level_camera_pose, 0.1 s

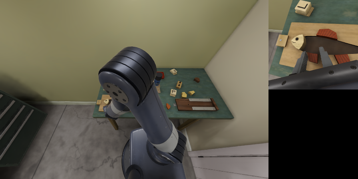R -163 640 319, -24 79 57, 92 0 39, 35. Base. Camera 673, 0 81 58, 100 0 0
R459660330476579557592500539035 B500500500

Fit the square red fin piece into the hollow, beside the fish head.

hold
